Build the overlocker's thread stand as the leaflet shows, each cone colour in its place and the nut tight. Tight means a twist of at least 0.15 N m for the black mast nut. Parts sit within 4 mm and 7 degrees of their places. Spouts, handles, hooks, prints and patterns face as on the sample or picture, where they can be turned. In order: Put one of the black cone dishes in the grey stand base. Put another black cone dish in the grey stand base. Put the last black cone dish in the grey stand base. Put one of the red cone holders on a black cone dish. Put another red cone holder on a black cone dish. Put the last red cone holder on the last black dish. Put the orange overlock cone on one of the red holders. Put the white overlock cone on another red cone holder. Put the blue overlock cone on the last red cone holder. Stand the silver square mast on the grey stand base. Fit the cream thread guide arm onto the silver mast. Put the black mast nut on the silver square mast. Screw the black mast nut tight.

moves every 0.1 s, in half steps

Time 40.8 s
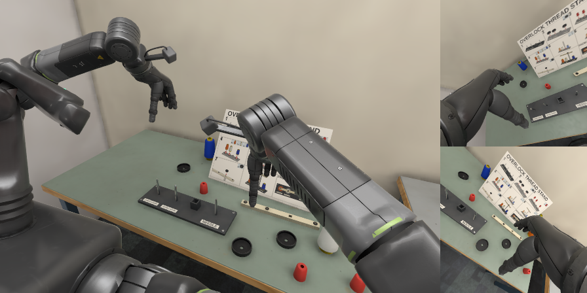C528 R523583359500600500533500594096t515488623i521606624m504606625r487607622l472604602e543552264 L460559414500600500467500405096t515512623i521394624m504394625r487393622l472396602e376536394

R498498499 L496498499
hold
Ri501500500r500489501l500498501
Ri502500500m501500500r500458494l502476507
Ri502500500m502500500r502437467l506446496
Rm502500500r503451448l507440468
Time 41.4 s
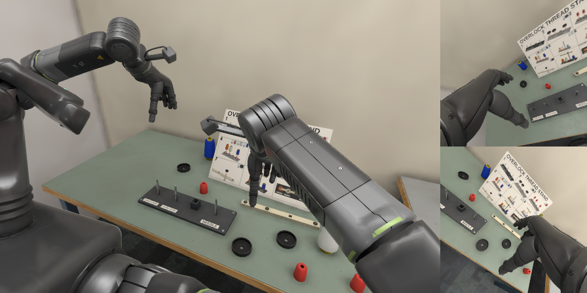C528 R523583359500600500533500594096t515488623i523605624m505606625r488560612l474575609e543552264 L460559414500600500467500405096t515512623i521394624m504394625r487393622l472396602e376536394

Rr502479458l505463455
Rl501490466
hold
Ri500498501r500501495l500501494
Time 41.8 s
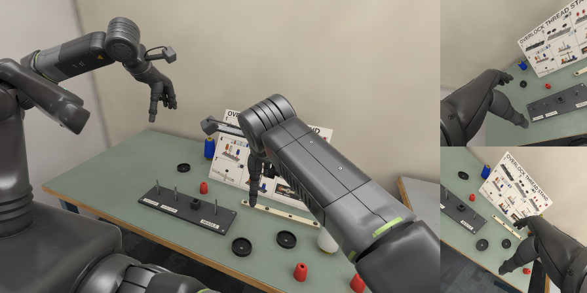C528 R523583359500600500533500594096t515488623i523606624m506606625r490539570l478538563e543552264 L460559414500600500467500405096t515512623i521394624m504394625r487393622l472396602e376536394

R494504504500498500500t500506501i500491501m500494500 L498490499
R489516513500492500500t500511501i500486501m500488500 L499476497
R484538522500486500500t500512501m500488500 L499458497
R482560528500480500500t500506500i501497500m500495500 L496442499
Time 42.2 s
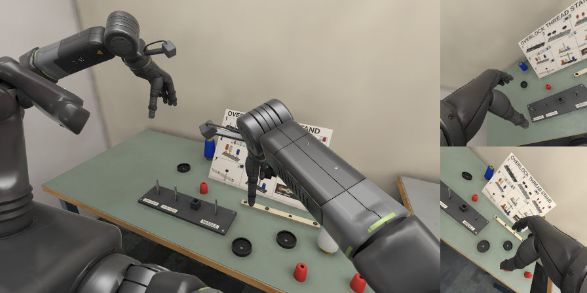C528 R522587361500600500528500596081t515498624i523592626m506595625r490540566l478539560e544552266 L460555414500600500467500405096t515512623i521394624m504394625r487393622l472396602e377534393

R483580526500476500500 L496434499
R487594521502472501500t500505501i500497500m500497500r500500499l500501499 L497432497
R489602515503472499500t500502500i500499500m500497500r500499500l501500500 L499442497
R490602511503472499500t500505500m500498500r500500499 L499456497
